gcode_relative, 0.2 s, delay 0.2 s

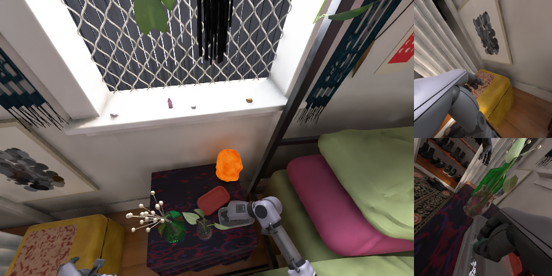R 399 -208 605, 13 15 -98, 40 90 19, 10, tips 15 34 125, 21 58 126, 5 61 125, -12 43 56, -28 40 51. L 401 326 736, 16 -8 -98, -62 -79 -3, 96, tips 15 16 121, 26 -109 123, 5 -110 124, -16 -109 120, -41 -106 100. Base. Head -21 49. Camera 233 -28 1435, 61 -24 -75, -36 -93 0

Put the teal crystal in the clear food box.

T1 G91 G1 X0.0 Y0.0 Z0.0 A0.0 B0.0 C0.0 S14.7
T1 M100 (thumb) 0.0 -2.9 0.3
T1 M100 (index) 0.1 2.3 0.1
T1 M100 (middle) 0.0 2.6 0.2
T2 G91 G1 X0.0 Y0.0 Z0.0 A0.0 B0.0 C0.0 S95.5
